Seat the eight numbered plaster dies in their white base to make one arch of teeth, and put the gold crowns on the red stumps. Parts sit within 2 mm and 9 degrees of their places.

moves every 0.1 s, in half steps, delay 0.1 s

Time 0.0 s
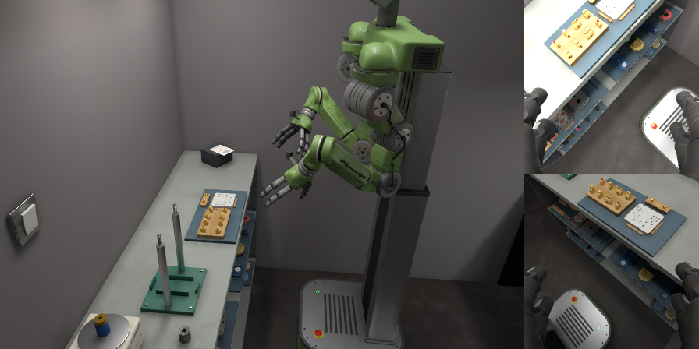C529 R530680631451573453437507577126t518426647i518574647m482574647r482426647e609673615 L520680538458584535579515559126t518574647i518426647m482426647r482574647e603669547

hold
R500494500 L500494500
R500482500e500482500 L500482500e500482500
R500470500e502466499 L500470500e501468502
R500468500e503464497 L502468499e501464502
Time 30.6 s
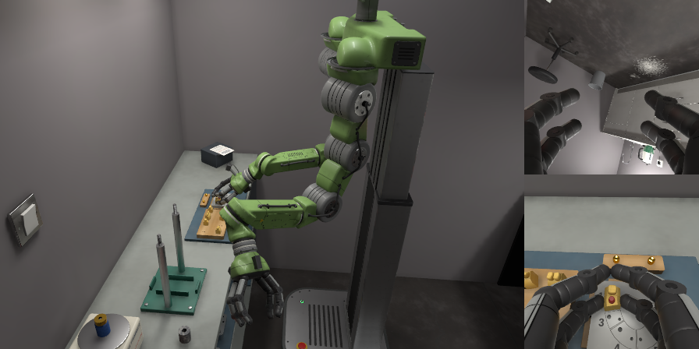C529 R457721600421561500501501600003t518490646i518509646m482516647r482484646e581671619 L501691419523564427583526550066t518541647i518459647m482459647r482541647e548668508

Rm500504500r500496501
Rr500498500
Rm500501500
Rt500501500
Rt500501500
hold
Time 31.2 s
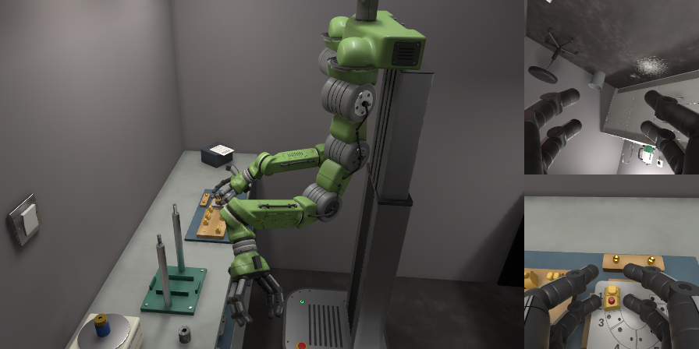C529 R457721600421561500501500600024t518480646i518520647m482520647r482481647e581671619 L501691419523564427583526550066t518541647i518459647m482459647r482541647e548668508

hold
R504492502
R504484502
R501474502
R500468500
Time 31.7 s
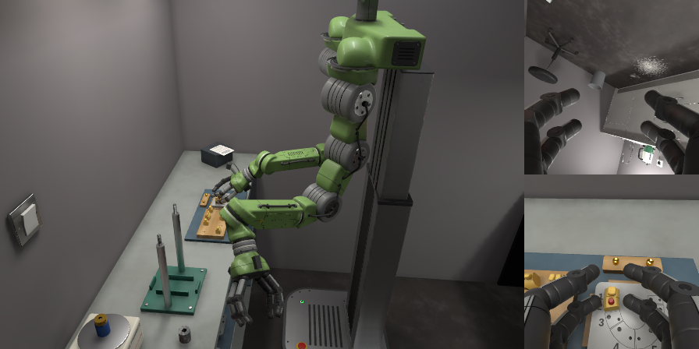C529 R457719600421561501501500600023t518481646i518520647m482520647r482480646e581671619 L501691419523564427583526550066t518541647i518459647m482459647r482541647e548668508

R500464497500494500500
R500466494500484500500
R498474491500474500500
R495484488500464500500
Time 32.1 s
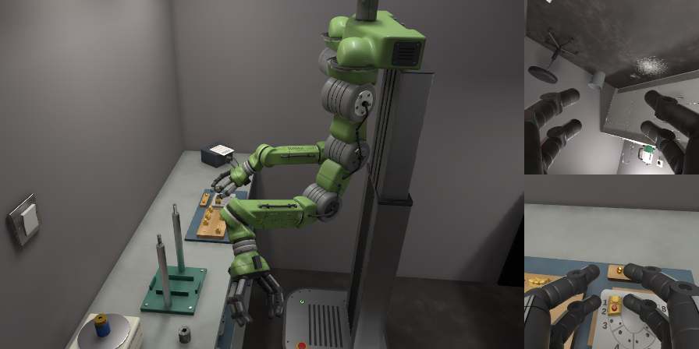C529 R457712599421561495493500600023t518481646i518520647m482520647r482480646e582671619 L501691419523564427583526550066t518541647i518459647m482459647r482541647e548668508

R493492485499452498500
R490496482500444500500
R489498481500440500500
R489498478500440500500i500499500
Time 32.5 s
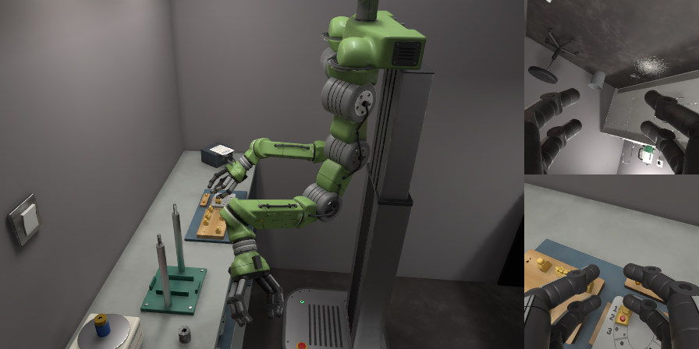C529 R455711595428561468459500591023t518481646i518520647m482520647r482480646e579671616 L501691419523564427583526550066t518541647i518459647m482459647r482541647e548668508

R489496478500440500500
R490498479500442500500
R492498481499440498500
R492500481499440498500
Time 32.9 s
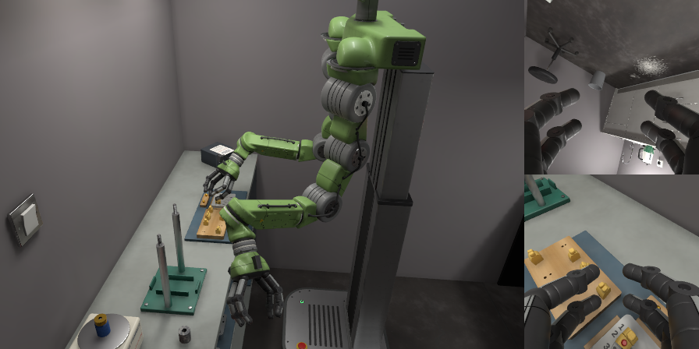C529 R453711589447561441425500567022t518481646i518519647m482520647r482480646e565671616 L501691419523564427583526550066t518541647i518459647m482459647r482541647e548668508

R490500479500440500500
R490504479502442499500
R492506481502448499500
R494508484502456499500
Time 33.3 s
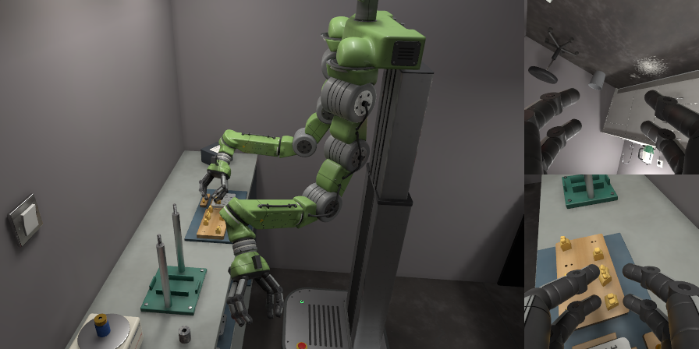C529 R452711585472561426406499535022t518481646i518519647m482520647r482480646e546668620 L501691419523564427583526550066t518541647i518459647m482459647r482541647e548668508

R495510488502466499500
R499510493502478499500
R500506497500488500500
hold
